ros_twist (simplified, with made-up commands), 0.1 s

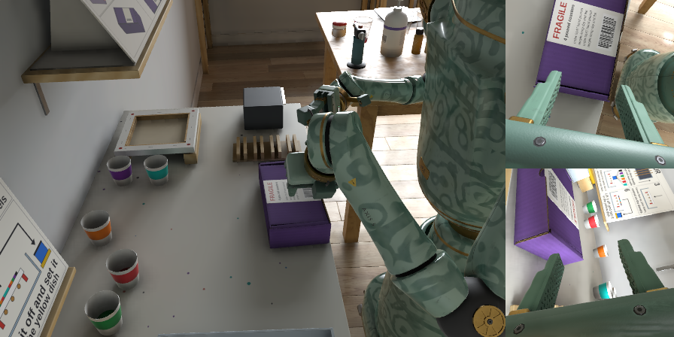R 398 -114 903, 56 82 -9, 14 0 99, 60. L 424 153 944, 8 -53 -85, -100 -9 -3, 60. Base. Camera 509 770 1456, 3 -80 -60, -100 0 -4

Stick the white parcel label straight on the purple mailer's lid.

right_twist: {linear: {x: 0.009, y: -0.074, z: 0.059}, angular: {x: 0.00, y: 0.00, z: 0.00}}
right_gripper: {position: 0.060}
left_twist: {linear: {x: 0.000, y: 0.000, z: 0.000}, angular: {x: 0.00, y: 0.00, z: 0.00}}
left_gripper: {position: 0.060}
cmd_vel: {linear: {x: 0.000, y: 0.000}, angular: {z: 0.00}}
